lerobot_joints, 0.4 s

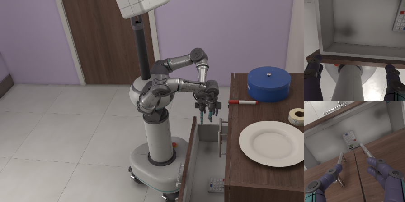R joints 155 25 14 84 -24 -76 -63, 355 -240 483, 0 8 -100, 32 95 8, 34, tips 0 -23 96, 8 22 97, -8 22 97. L joints 112 5 59 105 106 58 -1, 276 -7 290, 0 0 -100, 0 -100 0, 83, tips 0 50 96, 8 -49 97, -8 -49 97. Torso joints 21. Camera 469 -1485 1485, -25 78 -57, 97 22 -13
{"right_j1.pos": 155.1, "right_j2.pos": 25.0, "right_j3.pos": 13.6, "right_j4.pos": 84.1, "right_j5.pos": -24.1, "right_j6.pos": -75.5, "right_j7.pos": -62.8, "right_grip.pos": 40, "right_thumb_x.pos": 0.0, "right_thumb_y.pos": -22.8, "right_thumb_z.pos": 96.3, "right_index_x.pos": 7.6, "right_index_y.pos": 22.3, "right_index_z.pos": 96.7, "right_middle_x.pos": -7.6, "right_middle_y.pos": 21.9, "right_middle_z.pos": 96.8, "left_j1.pos": 111.9, "left_j2.pos": 5.4, "left_j3.pos": 59.1, "left_j4.pos": 105.4, "left_j5.pos": 106.4, "left_j6.pos": 58.1, "left_j7.pos": -0.8, "left_grip.pos": 100, "left_thumb_x.pos": 0.0, "left_thumb_y.pos": 50.0, "left_thumb_z.pos": 96.0, "left_index_x.pos": 7.6, "left_index_y.pos": -49.3, "left_index_z.pos": 96.7, "left_middle_x.pos": -7.6, "left_middle_y.pos": -49.3, "left_middle_z.pos": 96.7, "t1.pos": 21.4}

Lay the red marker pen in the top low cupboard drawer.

{"right_j1.pos": 147.5, "right_j2.pos": 15.0, "right_j3.pos": 23.5, "right_j4.pos": 62.3, "right_j5.pos": -22.7, "right_j6.pos": -78.8, "right_j7.pos": -70.4, "right_grip.pos": 40, "right_thumb_x.pos": 0.0, "right_thumb_y.pos": -22.8, "right_thumb_z.pos": 96.4, "right_index_x.pos": 7.6, "right_index_y.pos": 22.7, "right_index_z.pos": 96.5, "right_middle_x.pos": -7.6, "right_middle_y.pos": 22.1, "right_middle_z.pos": 96.3, "left_j1.pos": 111.9, "left_j2.pos": 5.4, "left_j3.pos": 59.1, "left_j4.pos": 105.4, "left_j5.pos": 106.4, "left_j6.pos": 58.1, "left_j7.pos": -0.8, "left_grip.pos": 100, "left_thumb_x.pos": 0.0, "left_thumb_y.pos": 50.0, "left_thumb_z.pos": 96.0, "left_index_x.pos": 7.6, "left_index_y.pos": -49.3, "left_index_z.pos": 96.7, "left_middle_x.pos": -7.6, "left_middle_y.pos": -49.3, "left_middle_z.pos": 96.7, "t1.pos": 21.4}
